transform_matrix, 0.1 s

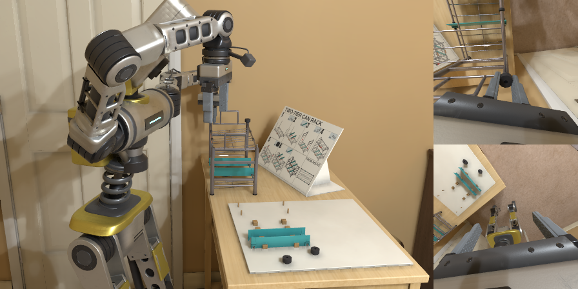R 326 -101 476, 0 0 -100, 0 -100 0, 110. L 18 780 208, 1 0 -100, -100 -6 -1, 24. Base. Camera 656 -1126 742, -29 91 -31, 95 31 1
right matrix: 1.000 0.000 0.000 0.326 0.000 -1.000 0.000 -0.101 0.000 0.000 -1.000 0.476; gripper: 0.110
left matrix: 0.063 -0.998 0.007 0.018 -0.998 -0.063 -0.001 0.780 0.001 -0.007 -1.000 0.208; gripper: 0.024
base: 0.000 0.000 0.000

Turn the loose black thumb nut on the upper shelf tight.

right matrix: 1.000 0.000 0.000 0.327 0.000 -1.000 0.001 -0.101 0.000 -0.001 -1.000 0.476
left matrix: 0.061 -0.998 0.007 0.018 -0.998 -0.061 -0.001 0.780 0.001 -0.007 -1.000 0.209; gripper: 0.000
